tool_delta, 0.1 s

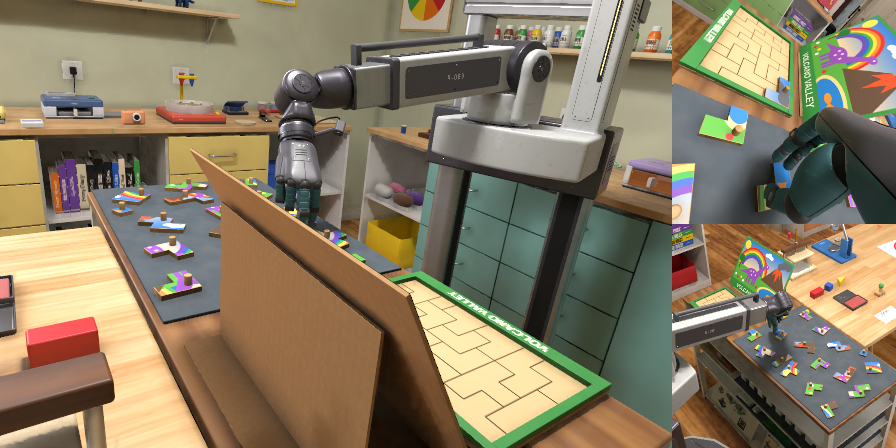R -33 282 782, -3 100 4, 22 4 -97, 24, tips 15 28 122, 24 67 123, 6 67 123, -9 31 78, -18 32 70. Base. Camera 360, 3 34 94, 100 -9 0

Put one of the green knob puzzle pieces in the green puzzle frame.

R490446503500501500501t500500500i500500500m500499500r500500499l500500501 B500500500
